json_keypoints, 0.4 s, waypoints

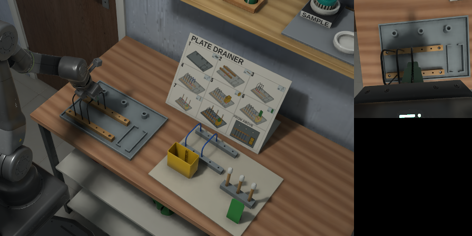R 470 0 138, 33 0 -94, 0 -100 0, 3. Base. Camera -339 -870 1429, 54 33 -77, 56 -83 4
{"arm": {"points": [429.8, 0.0, 251.4, 469.8, 11.1, 138.2, 469.8, -11.6, 138.2]}, "base": [0.0, 0.0, 0.000]}

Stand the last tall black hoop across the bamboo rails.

{"arm": {"points": [430.4, 0.0, 250.4, 469.4, 18.6, 136.9, 469.3, -19.0, 136.9]}, "base": [-0.1, 0.2, 0.000]}
